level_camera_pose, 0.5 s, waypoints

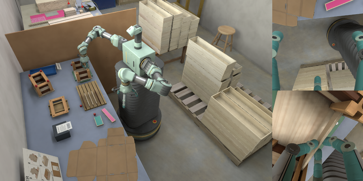R -528 1370 1679, -2 100 0, 91 2 42, 13, tips 0 -6 146, 15 10 147, -16 10 147. L -72 1125 1020, 0 100 0, -76 0 65, 142, tips 0 82 147, 71 -41 147, -71 -41 147. Base. Camera 1444, 0 72 70, 100 0 0
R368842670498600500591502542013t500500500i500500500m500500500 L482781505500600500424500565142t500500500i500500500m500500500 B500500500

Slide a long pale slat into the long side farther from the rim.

R368849670497600500591503541001t500511494i493490495m509491494
